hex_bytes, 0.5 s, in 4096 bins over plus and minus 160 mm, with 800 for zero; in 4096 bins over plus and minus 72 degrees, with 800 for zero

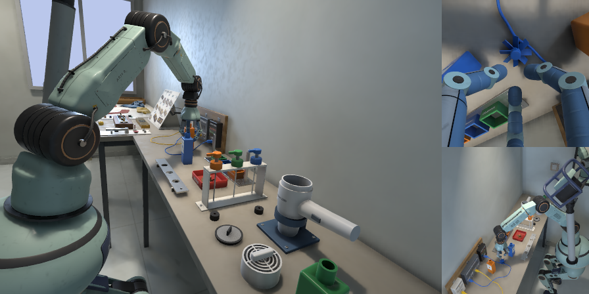R -128 262 1022, 0 100 0, 66 0 75, 24, tips 0 -20 147, 18 10 146, -18 10 146. Base. Camera 351, 2 28 96, 100 -8 0

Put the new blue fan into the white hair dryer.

8017FA87E800800800D40800800800800800800800800800800800800
